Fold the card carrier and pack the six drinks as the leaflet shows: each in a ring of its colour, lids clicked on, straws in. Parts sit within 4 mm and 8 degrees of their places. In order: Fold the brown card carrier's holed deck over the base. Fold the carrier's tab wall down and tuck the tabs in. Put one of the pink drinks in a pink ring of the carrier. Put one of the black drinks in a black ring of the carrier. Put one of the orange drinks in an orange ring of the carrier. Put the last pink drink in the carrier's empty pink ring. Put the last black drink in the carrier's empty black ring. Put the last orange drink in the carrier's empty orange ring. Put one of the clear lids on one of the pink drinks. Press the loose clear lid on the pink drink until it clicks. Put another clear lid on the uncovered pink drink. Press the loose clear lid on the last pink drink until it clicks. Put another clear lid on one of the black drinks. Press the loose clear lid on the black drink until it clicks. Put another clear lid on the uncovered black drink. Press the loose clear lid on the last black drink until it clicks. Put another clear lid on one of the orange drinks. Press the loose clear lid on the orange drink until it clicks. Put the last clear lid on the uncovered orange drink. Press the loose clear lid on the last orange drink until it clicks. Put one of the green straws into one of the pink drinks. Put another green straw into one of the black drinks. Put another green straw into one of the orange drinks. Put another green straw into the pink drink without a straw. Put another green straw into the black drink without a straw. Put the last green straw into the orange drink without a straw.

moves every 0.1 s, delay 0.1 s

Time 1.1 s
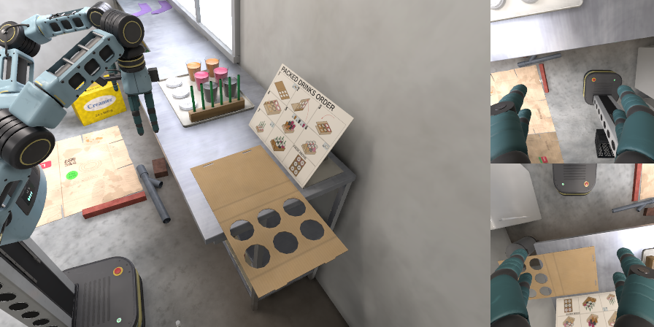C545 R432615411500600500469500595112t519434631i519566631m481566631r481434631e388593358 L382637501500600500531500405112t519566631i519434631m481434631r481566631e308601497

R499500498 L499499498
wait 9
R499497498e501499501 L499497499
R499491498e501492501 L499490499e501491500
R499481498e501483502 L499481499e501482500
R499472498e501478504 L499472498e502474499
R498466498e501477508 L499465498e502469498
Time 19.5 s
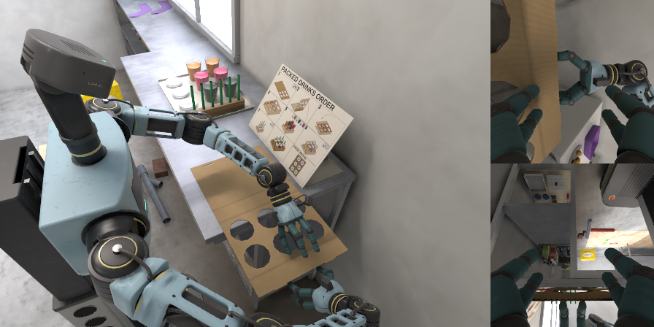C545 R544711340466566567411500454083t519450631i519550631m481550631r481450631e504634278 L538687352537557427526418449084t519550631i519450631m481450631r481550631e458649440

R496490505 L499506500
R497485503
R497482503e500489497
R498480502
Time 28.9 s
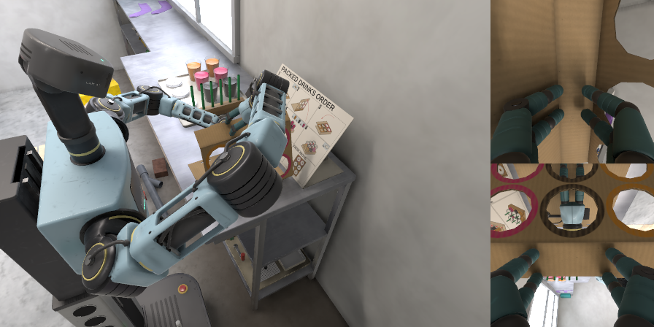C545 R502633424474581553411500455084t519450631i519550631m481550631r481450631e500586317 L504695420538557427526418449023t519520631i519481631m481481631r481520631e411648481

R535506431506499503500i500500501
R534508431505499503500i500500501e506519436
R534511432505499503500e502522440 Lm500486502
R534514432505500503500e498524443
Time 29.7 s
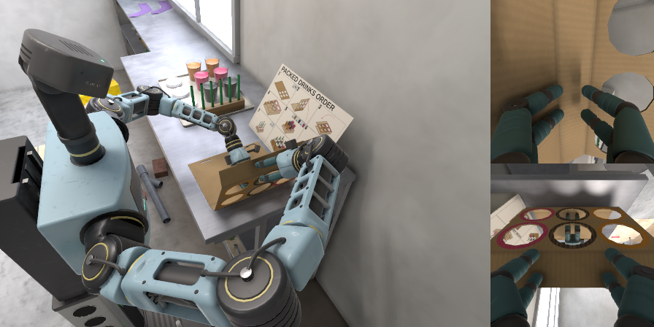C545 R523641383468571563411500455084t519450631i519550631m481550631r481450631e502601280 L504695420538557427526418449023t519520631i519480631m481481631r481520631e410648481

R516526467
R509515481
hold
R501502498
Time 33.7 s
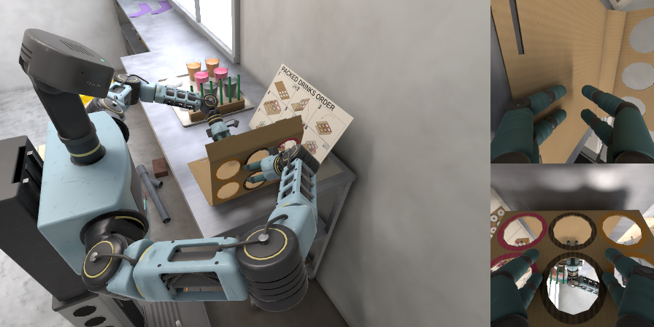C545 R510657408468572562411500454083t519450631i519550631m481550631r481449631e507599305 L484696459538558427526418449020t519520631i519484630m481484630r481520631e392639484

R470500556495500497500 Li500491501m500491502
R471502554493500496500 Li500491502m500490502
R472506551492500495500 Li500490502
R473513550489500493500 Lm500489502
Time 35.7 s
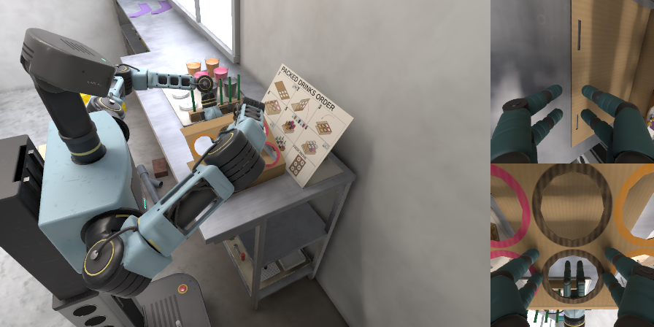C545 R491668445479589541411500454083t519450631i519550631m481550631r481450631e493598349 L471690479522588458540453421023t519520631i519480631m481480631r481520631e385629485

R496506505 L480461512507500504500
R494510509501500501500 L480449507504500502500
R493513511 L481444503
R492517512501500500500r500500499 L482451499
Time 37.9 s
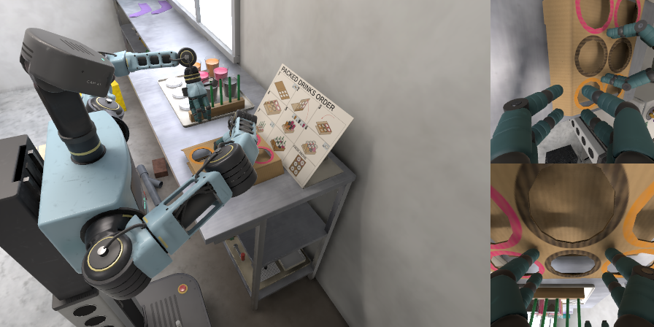C545 R485684455477587544411500454084t518450632i519550631m481550631r481450631e490614358 L459666480520591463542458420023t519520631i519481631m481480631r481520631e373619482

hold
L499499498
hold
L501504497t500513500i500487500m500487500r500512500
L506514496502500501500t500525500i500475500m500475500r500524500
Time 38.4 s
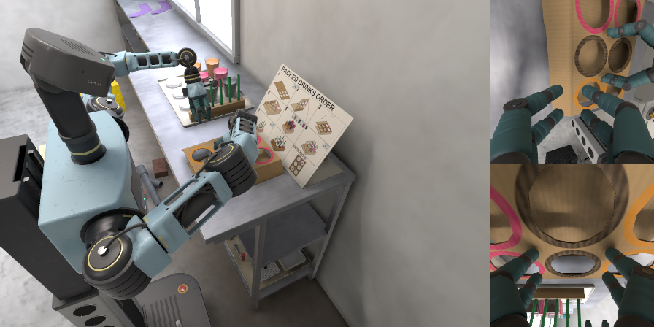C545 R485684455477587544411500454084t518450631i519550631m481550631r481450631e490614358 L459666480520591463542458420027t519522631i519479631m481479631r481522631e373619482

L511528494503500502500t500530500i500469500m500469500r500530500
Ri500500499 L517541492505500503500r500523500
L517547491505500502500t500511500
L514546491
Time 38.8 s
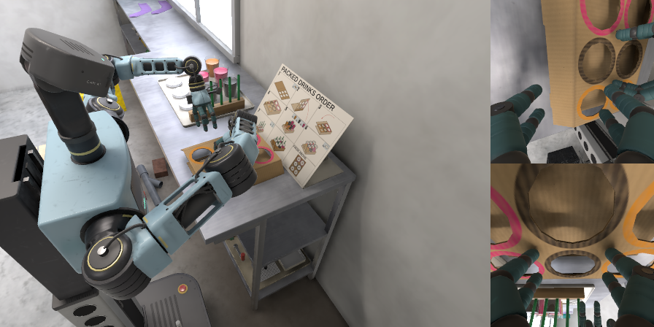C545 R485684455477587544411500454084t518450631i519550631m481550631r481450631e490614358 L463677478517592466543462418085t519551631i519450631m481450632r481550631e378623484

L509541492
L505535494
Rt500500501i500500501 L502529495
L501522496
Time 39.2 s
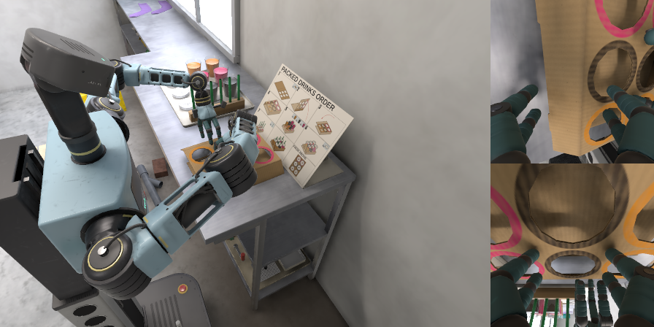C545 R485684455477587544411500454084t518450631i519550630m481550631r481450631e490614358 L466689476517593467543463417088t519552631i519448631m481448631r481551631e381626484

R500496498 L500515497
R500489498499500500500
R501482496498500499500
R501477495497500498500 Lr500501500
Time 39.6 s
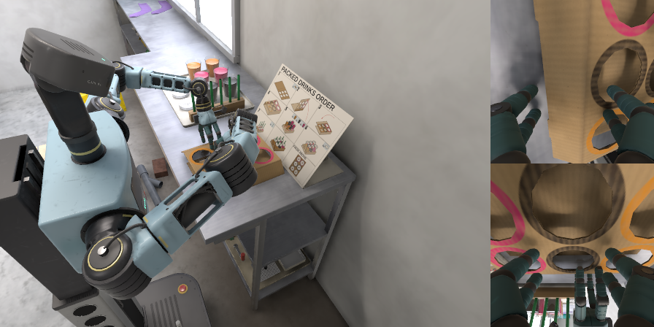C545 R486682455478587543411500454084t518450632i519550631m481550631r481450631e490612358 L466693476517593467543463417088t519552631i519448631m481448631r481552631e382627484

R503479489494500497500
R506486481492500496500
R511494467488500494500
R516499453485500492500e510483484
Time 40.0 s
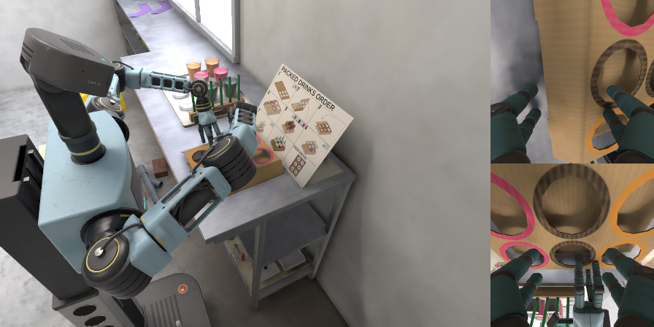C545 R488677450481591536411500454084t518450632i519550631m481550631r481450631e490607356 L466693476517593467543463417088t519552631i519448631m481448631r481552631e382627484

R520502443483500491500
R522504437481499490500
R521508437482499491500
R518512441483500492500
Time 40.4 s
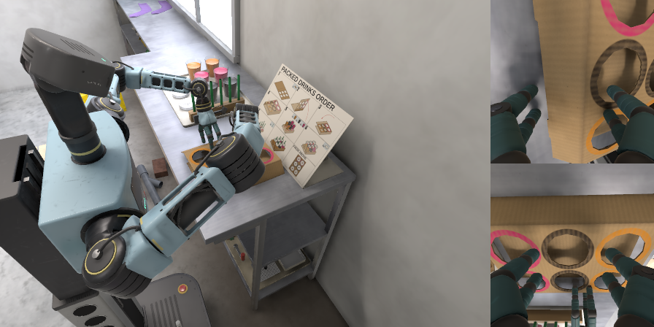C545 R494678432491598519411500454084t518450632i519550631m481550631r481450631e494600349 L466693476517593467543463417088t519552631i519448631m481448631r481552631e382627484

R515518448486500493500 L499500499
R512523455488500494500
R509530465490500495500
R505534478493500497500e504514504
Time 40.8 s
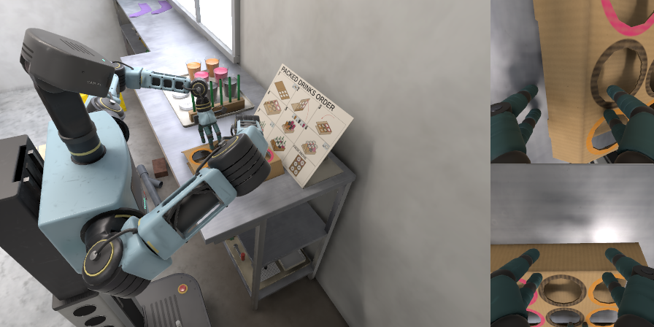C545 R499685418497600506411500454084t518450632i519550631m481550631r481450631e495597345 L466693476517593467543463417088t519552631i519448631m481448631r481553631e381627484

R502536489495500498500e505523507
R500534497e505527509
R497527502e504526508
R494518507499500499500e500522510 Lr500499500
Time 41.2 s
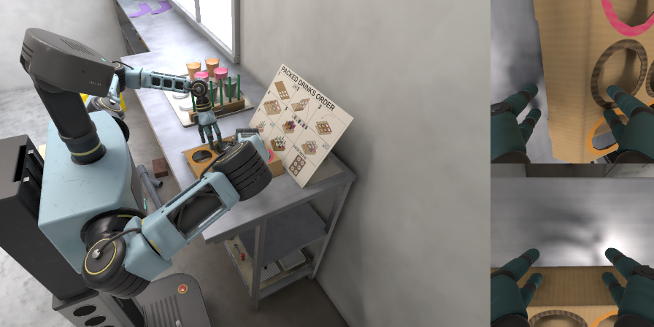C545 R499696415499600501411499454084t518450632i519550631m481550631r481450631e497604347 L466693476517593467543463417088t519552631i519448631m481448631r481553631e381627484

R493510509e498518511 L500499497
R494505509e498515509 L501499496
R495503507e499512506 L503499494499500500500
L505499489498500499500m500502500
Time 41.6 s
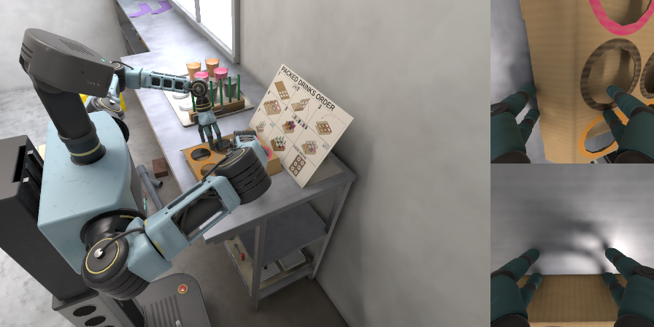C545 R498698418499600501411500454084t518450632i519550631m481551631r481449631e497608349 L466693475517593467543463417090t519552631i519446631m481446631r481552631e382627484

L507498486496500498500i500503501m500503500
Rr500501501 L507498485494500497500
L507497485492500496500i500505501m500505501
Rm500498501 L506497486492500495500i500506501m500506501
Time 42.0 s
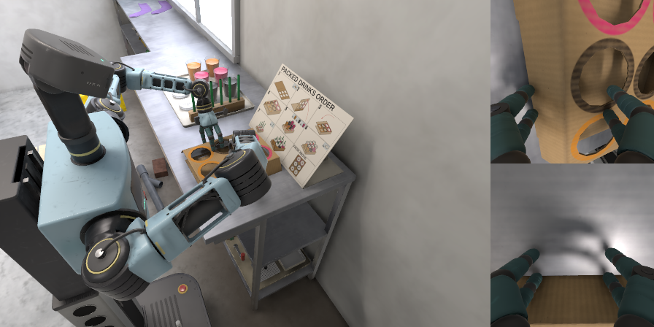C545 R498698418499600501411500454084t518450632i519550631m481551631r481450631e497609349 L468692472519591463542458419092t519552631i519444630m481444630r481552631e382628484

L506497487491500495500i500507501m500507501r500501500
L506497488491500495500i500508501m500508501
L505497489492500496500i500508502m500508502
Rr500501500 L505496490i500509502m500508502
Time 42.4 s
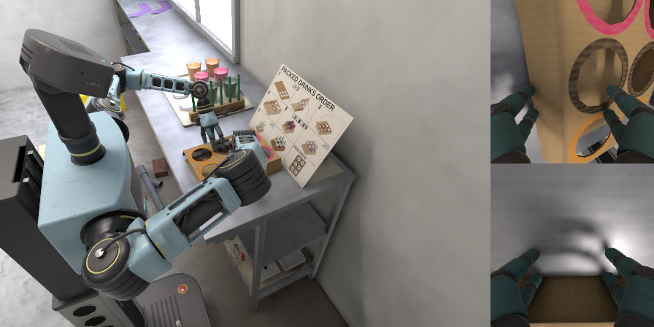C545 R498698418499600501411500454084t518450632i519550631m481551631r481450631e497609349 L470692468523587456540450423091t519552631i519445630m481445630r481552631e382628484

L504495491m500508502
Rm500497501 L503495491i500509501m500509501
L503495491500500500500
L503495491501500500500
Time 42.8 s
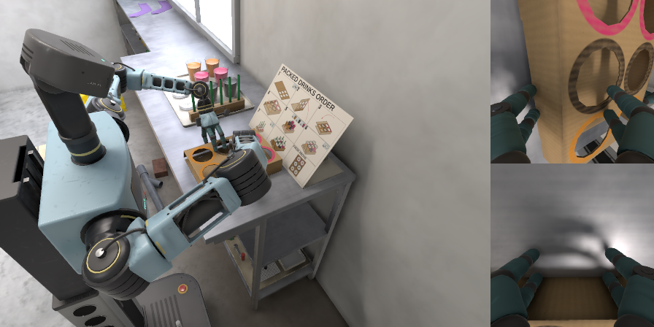C545 R498698418499600501411500454084t518450632i519550631m481551631r481450631e497609349 L471690466524586454540448424089t519552631i519447631m481447631r481552631e382628485

L504496491i500508501m500508501
L504497491501500500500
L504498491i500508501
Rr500502500
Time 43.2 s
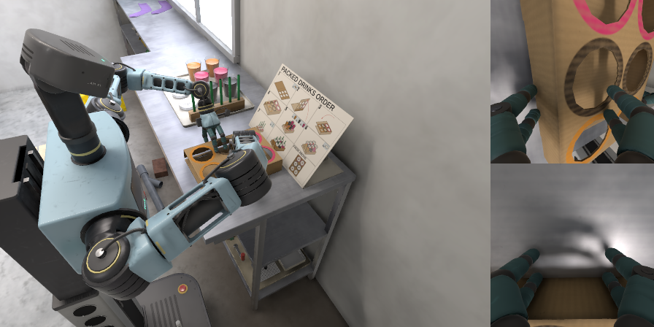C545 R498698418499600501411500454084t518450632i519550631m481550631r481450631e497609349 L472689465523587456540450423089t519552631i519448631m481448631r481552631e383629485

Rm500497500
hold
hold
hold
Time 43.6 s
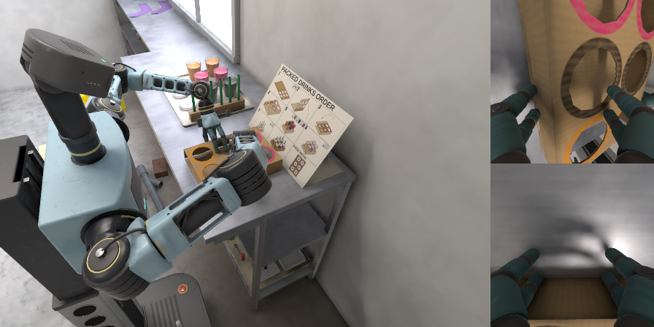C545 R498698418499600501411500454084t518450632i519550631m481550631r481450631e497609349 L472689464523587456540450423089t519552631i519448631m481448631r481552631e383629485

L502499494500500500500
L503498492
L504498490502500501500e507500502
L505498489503500501500i500509501
L504499490504500502500
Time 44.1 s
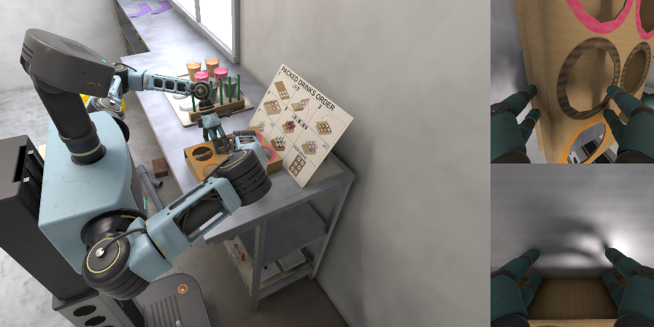C545 R498698418499600501411500454084t518450632i519550631m481550631r481450631e497609349 L473689463523588457541452422089t519552631i519448631m481448631r481552631e385629485

L503500491505500503500
L502501493506500503500r500499500
L502502494506500503500
L501503495
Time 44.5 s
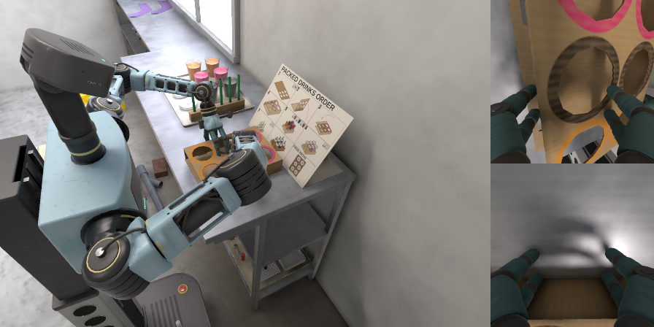C545 R498698418499600501411500454084t518450632i519550631m481550631r481450631e497609349 L473689461520590462542457420088t519552631i519448631m481448631r481553631e387629485

L501503496i500508501
L500502498501501500500
L499502499500501500500
Rr500501501 L499502500499500500500
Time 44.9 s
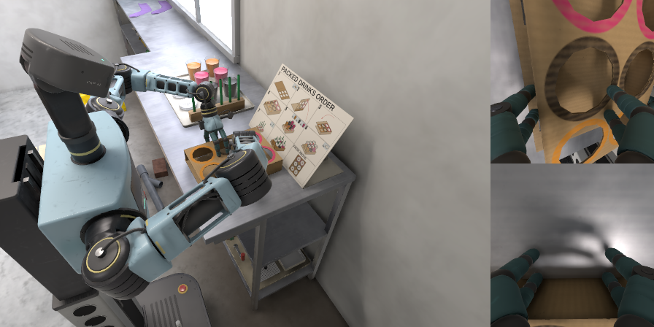C545 R498699418499600501411500454084t518450632i519550631m481550631r481450631e497609349 L473690461520591464542459419088t519552631i519448631m481448631r481553631e387630485

L498502501499500500500r500498501
L498501501499500499500
L498501502499500499500m500507501r500497501
L498501502499500499500t500499500i500507501
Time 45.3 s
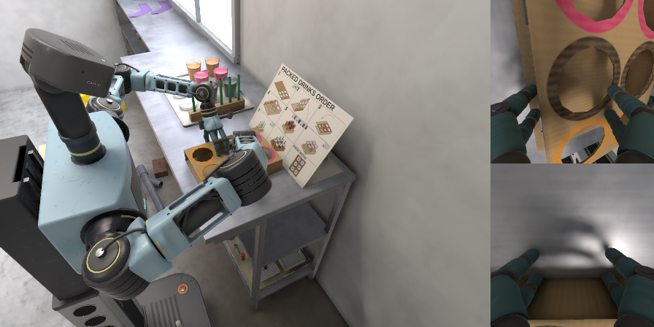C545 R498698418499600501411500454084t518450632i519550631m481550631r481450631e497609349 L473690462520590462542457420088t519553631i519449631m481449631r481554631e386629485

Rm500498500 Lr500496501
L499501500i500506501m500506501r500495501
Rr500502500 L499500500
L499500499501500500500i500505501m500505501
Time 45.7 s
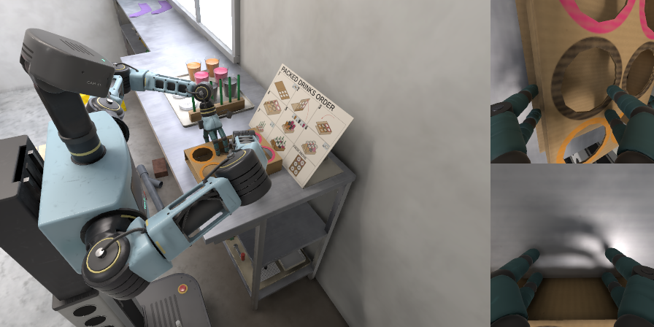C545 R498699418499600501411500454084t518450632i519550631m481550631r481450632e497609349 L472690463521590461542456420087t519552631i519450631m481449631r481554631e385629485

L499499499r500494501
L499498500500500500500
L498495501498500499500i500504501m500504501
Rm500499501 L497494503i500504500r500493501
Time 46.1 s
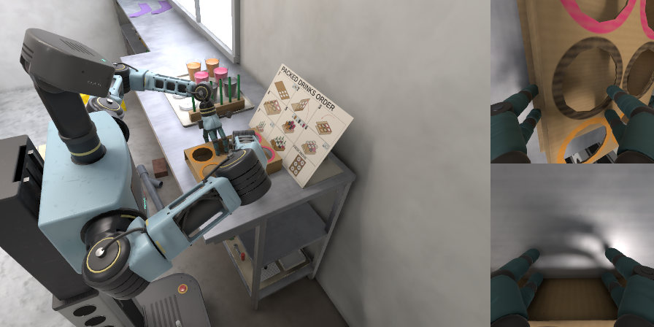C545 R497699419499600501411500454084t518450632i519550631m481549631r481450631e497609349 L472690464520590462542457420087t519552631i519449632m481449632r481553631e385629485

Rr500501500 L496494505499501499500
L496495506501501500500m500504500
Rr500501499 L496496506503500501500r500498500
Rm500499500 Li500503500r500499500
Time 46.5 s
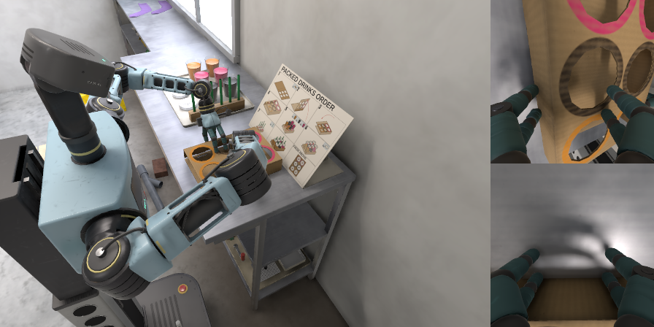C545 R497699419499600501411500454084t518450632i519550631m481550631r481450631e497609349 L471689466521590461541456420086t519552631i519450631m481450632r481549632e384628485

L498498501r500500499
Li500502500m500502500r500501499
Rr500500501 Li500501500
Rr500500501 Lm500501500r500502500
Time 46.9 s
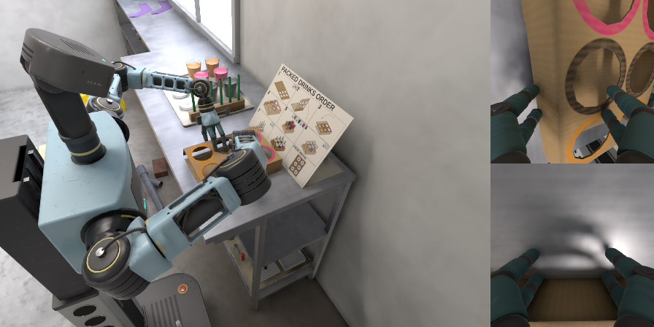C545 R497699419499600501411500454084t518450632i519550631m481550631r481451630e497609349 L471688467520591463542458420086t519552631i519450631m481450631r481549631e384628485

Lr500503500
Li500501500m500501500
Rm500500499 Lm500501500
L499501500501500501500i500500501
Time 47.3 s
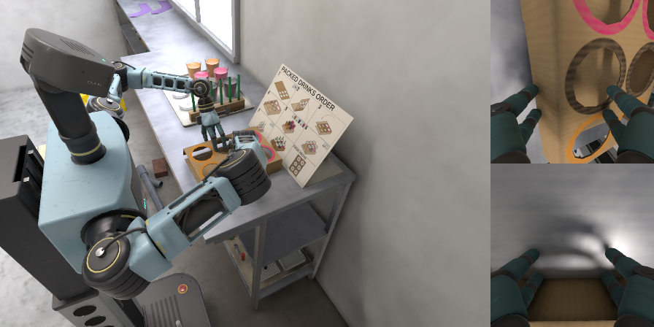C545 R497699419499600501411500454084t518450632i519550631m481549631r481450631e497609349 L471688467520591463542458420087t519552631i519449631m481449631r481552631e384628485

R499499500 L497502503502500502500m500501500
Rr500500499 L495504507503500502500
R499499500m500500501 L494506510503500501500
L493508510
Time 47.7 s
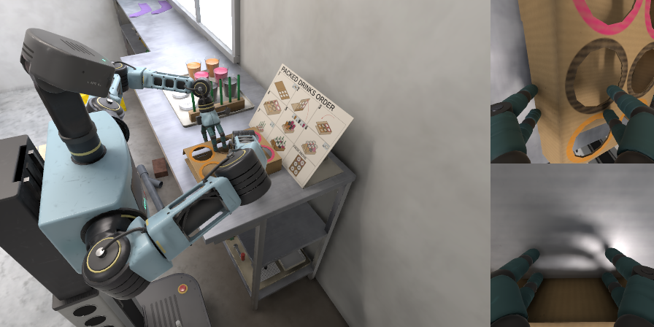C545 R497699419499600501411500454084t518450632i519550631m481550630r481450631e497609350 L470689468518592465543460419088t519552631i519448632m481448631r481552631e383628485

Rm500500501r500499500 L494509510500500499500i500501500
L495508508497500498500m500499500
L497506505496500498500m500499500
L499504500495500498500
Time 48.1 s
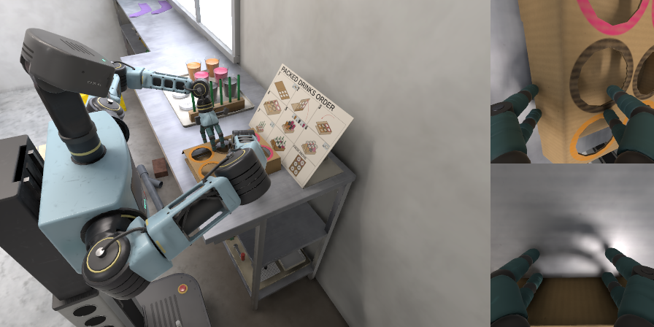C545 R497699419499600501411500454084t518450632i519550631m481550631r481450631e496609350 L468692471519591464542459419087t519552631i519449632m481449631r481552631e382627485

Rm500501500 L501501496495500497500i500500499
L503499492495500497500
L504499489495500497500
L505499488494500497500i500501500
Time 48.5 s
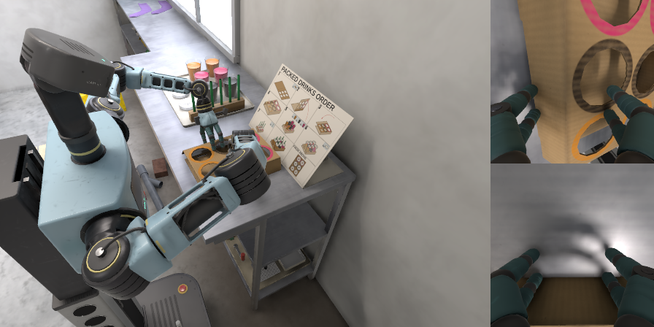C545 R497699419499600501411500454084t518450632i519550631m481550631r481450631e497609350 L468692471522589460541454421089t519552631i519447630m481447631r481553631e382627484

L505498488493500497500
Rr500500501 L504498489493500497500m500503501
L504497490i500503501
Rm500500499 L503496491m500504501
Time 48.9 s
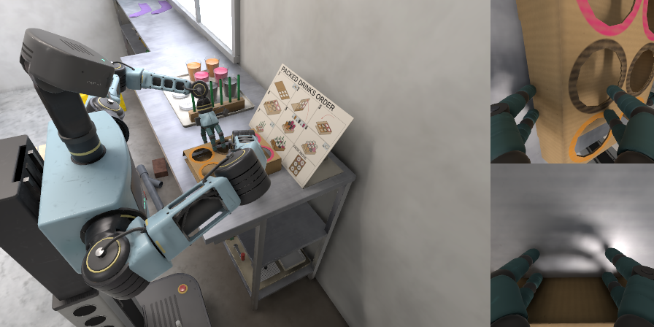C545 R497699419499600501411500454084t518450632i519550631m481550631r481450631e497609350 L470691468524586455540449424090t519552631i519446630m481445630r481553631e382628484

Rr500501500 L503495491499500499500m500505501
L503495491501500500500i500505501
L503495491i500505502m500506502
L504496491502500501500i500506502
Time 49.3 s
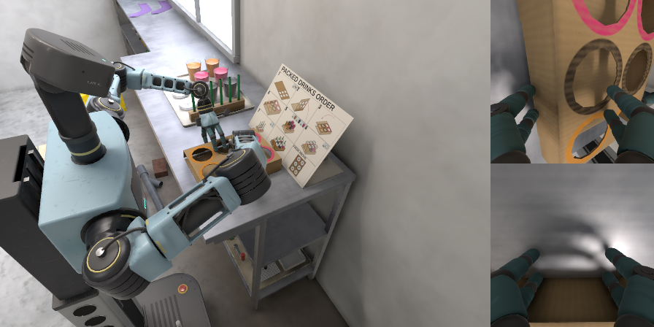C545 R497699419500600501411500454084t518450632i519550631m481550631r481450631e497609349 L471690466524586454540448424090t519552631i519446630m481445631r481553631e383628485

L504497491m500507501
R499499500500500500500 L503498492m500507501
L502498493i500506501
hold
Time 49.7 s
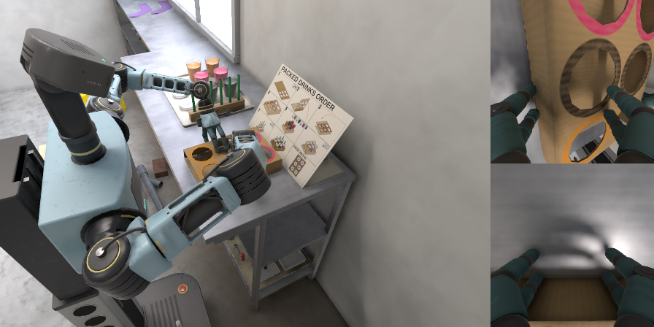C545 R498699419500600501411500454084t518450632i519550631m481550631r481450631e497609349 L472690465523587456541450423089t519552631i519447631m481447631r481553631e383628485

Li500506501m500507501
Rm500500501
hold
Rr500499500
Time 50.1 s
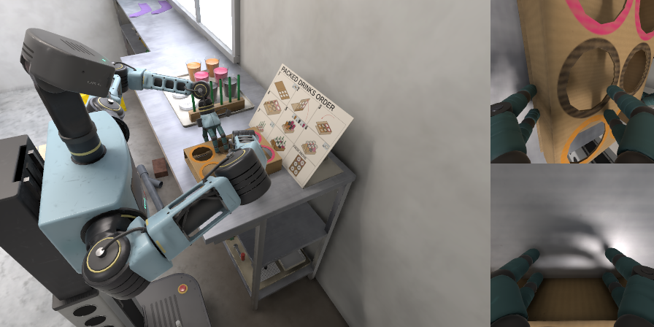C545 R498699419500600501411500454084t518450632i519550631m481551631r481450631e497609350 L472689464523587456541450423089t519552631i519447631m481447631r481553631e383628485

Li500506500
Rm500499500 L501499495500501500500m500507500
L502499493i500506500
L504498491501500501500m500507500
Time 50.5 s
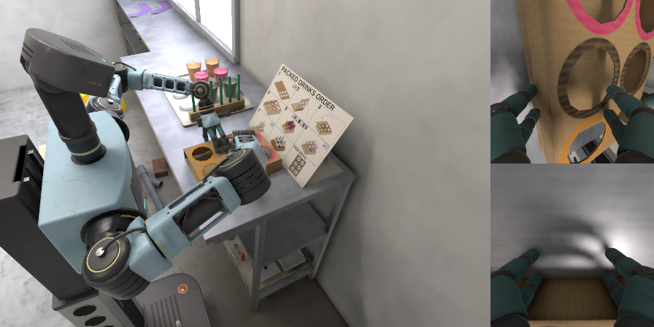C545 R498699419500600501411500454084t518450632i519550631m481550631r481450631e497609349 L472689464523587456540451423088t519552631i519448631m481448631r481553631e384628485

L504498489502500501500
L504498489504500502500m500506501
L503499491505500502500
L503500492506500503500i500506501
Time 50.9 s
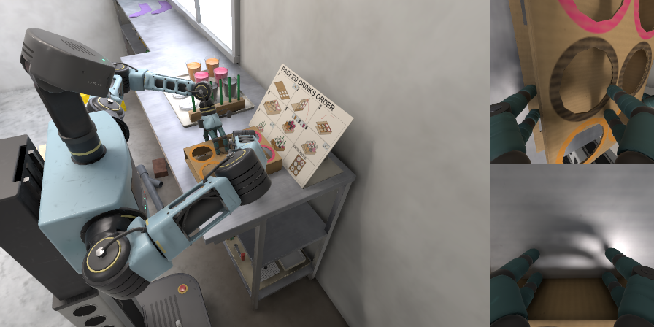C545 R498699419499600501411500454084t518450632i519550631m481550631r481450631e497609349 L473689462521589460541454421088t519552631i519448631m481448631r481553631e385629485

Rr500500499 L502501494506500503500
L501502495
hold
L500503497
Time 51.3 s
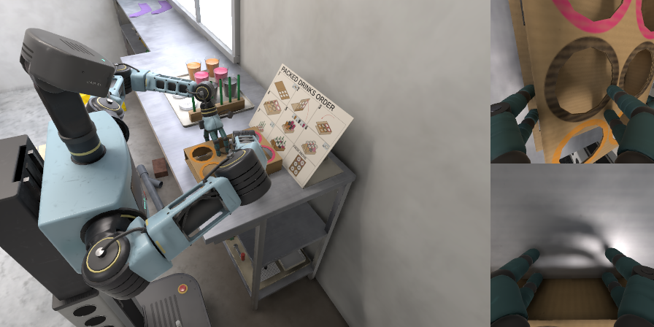C545 R498699419499600501411500454084t518450632i519550631m481550631r481450631e497609349 L473689462520591464542459419089t519552631i519447631m481447631r481553631e387630485

L499502498i500507502r500499501
L499502499500500500500r500498501
L498501501499500500500m500508502
L498501501499501499500
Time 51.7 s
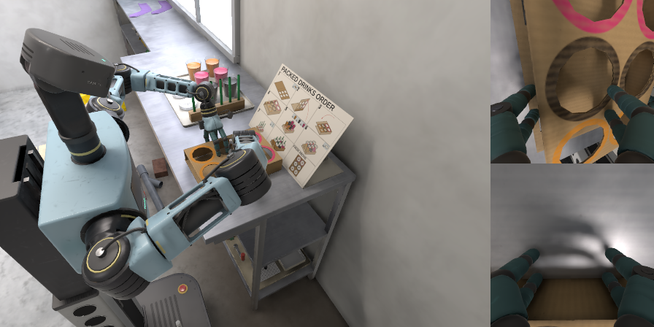C545 R498699419499600501411500454084t518450632i519550631m481550631r481450631e497609349 L473690462520591463542458420089t519553631i519447632m481448631r481554631e386630485

L498501502499500499500i500507501
Rr500500501 L498501502499500499500m500507501r500496501
L498500502498500499500t500499501
L498500501i500506500m500506500r500495501
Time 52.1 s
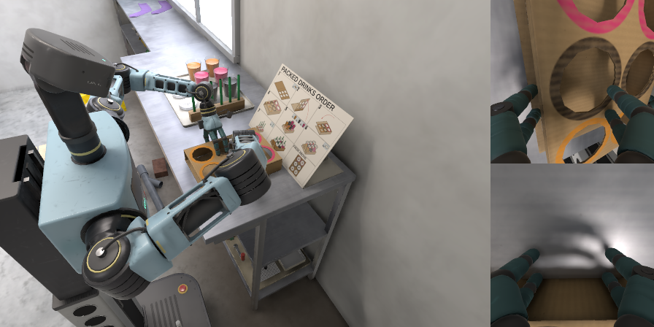C545 R498699419499600501411500454084t518450632i519550631m481550631r481450631e497609350 L472690463521590461542456420087t519552631i519449632m481449632r481554631e385629485

Rm500499499 L498500500500500500500
Lt500500499i500505500
L499500498502500501500t500500499i500504500m500504500r500495500
L499499499501501500500
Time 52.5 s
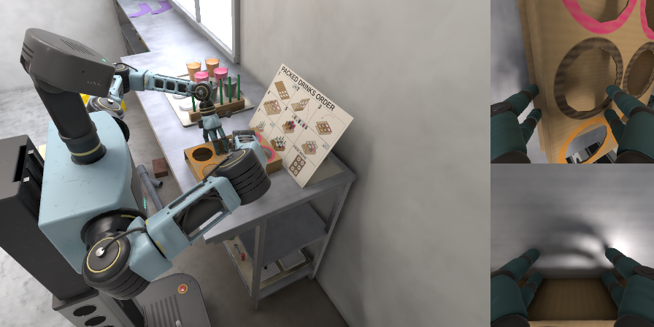C545 R498699419500600501411500454084t518450632i519550631m481549630r481450631e496609350 L472690464521590461542456421086t519552631i519450631m481450631r481554631e385629485

L498496500499501499500
Rm500500501 L497494502i500504500m500504500r500494501
L496494504i500503500
Rm500501501 L496495505501500500500m500503500
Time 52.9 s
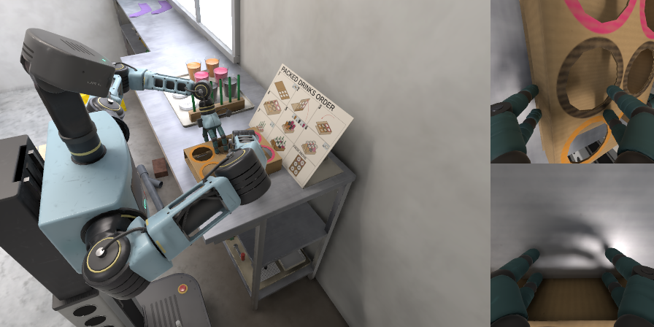C545 R497699419500600501411500454084t518450632i519550631m481550631r481450631e496609350 L471689465521589461541455421086t519552631i519449631m481450631r481551631e384628485

L496495505502500501500
L497496504m500502501
L498497502502500501500i500502500r500499500
Rr500500499 Lm500501501
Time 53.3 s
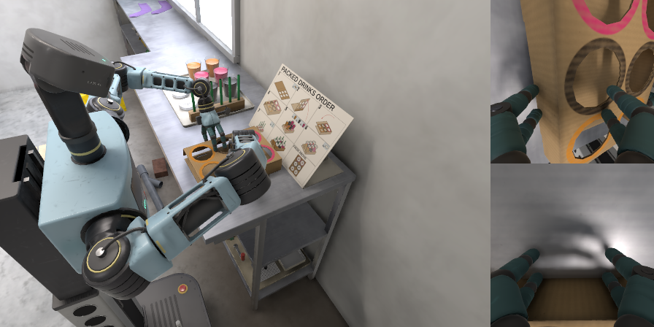C545 R497699419500600501411500454084t518450632i519550631m481550631r481450631e496609350 L470688467520590462542457420086t519552631i519450631m481450631r481549632e383628485

Li500501500r500502499
Lm500501500r500503499
Lm500501500
Li500500501r500502500
Rm500500499 L499501500501500500500m500501500
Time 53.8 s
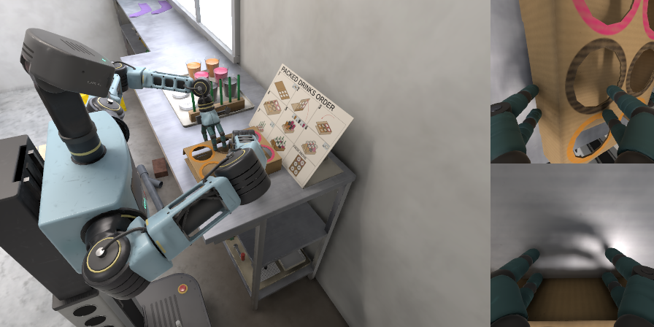C545 R497699419499600501411500454084t518450632i519550631m481550631r481450631e496609350 L470688467520591463542458419087t519552631i519449631m481449631r481551631e383628485

L497503504503500501500
R498500500 L495505507503500502500m500501500
L493507510503500502500
R498499500 L493508510501500501500
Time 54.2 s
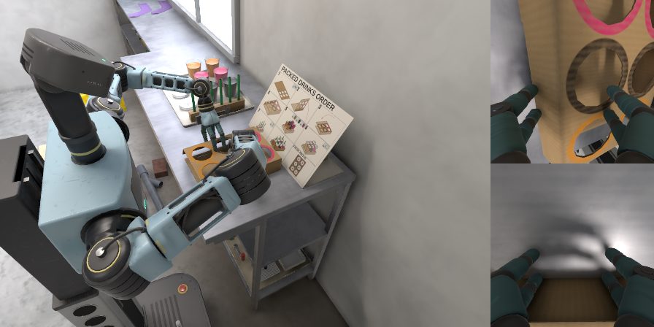C545 R497699419500600501411500454084t518450632i519550631m481550631r481450631e496609350 L469689469518592465542460418087t519552631i519448632m481449631r481552631e383628485

R499499500r500500501 L494509510499500499500m500499500
R499499500 L495507507497500498500m500499500
Rm500500501 L497506504496500497500i500500499
L499503500495500497500i500499499
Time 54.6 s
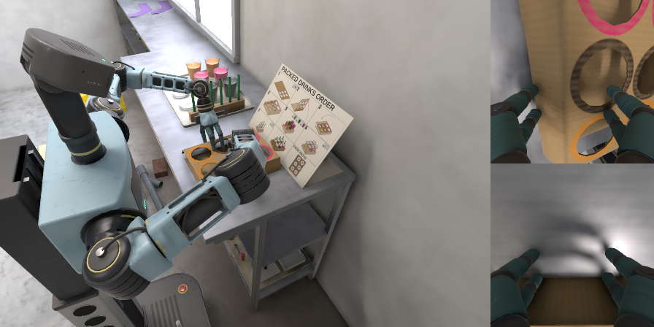C545 R497699420500600501411500454084t518450632i519550631m481550630r481450631e496610350 L468692472519591464542459419087t519552631i519449632m481448631r481553631e382627484

L501501495495500497500
L503499492495500498500i500499500
L504499489495500498500
L505499488494500497500
